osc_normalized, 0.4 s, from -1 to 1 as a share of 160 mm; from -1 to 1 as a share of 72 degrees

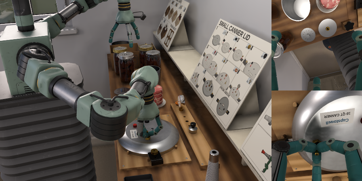R 400 -307 51, 1 0 -100, 74 67 1, 2, tips 0 -9 132, 8 4 132, -8 5 132. L 459 160 299, 0 0 -100, 0 -100 0, 142, tips 0 82 147, 71 -41 147, -71 -41 147. Base. Camera 129 -1177 673, 24 87 -43, 96 -29 -5

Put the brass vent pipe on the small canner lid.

[0.004, -0.001, -0.002, 0.001, 0.000, 0.191, 0.96, 0.000, -0.051, 0.025, 0.058, 0.039, 0.041, -0.056, 0.035, 0.035, 0.000, 0.000, 0.000, 0.000, 0.000, 0.000, -1.00, 0.000, 0.000, 0.000, 0.000, 0.000, 0.000, 0.000, 0.000, 0.000, 0.000, 0.000, 0.000]
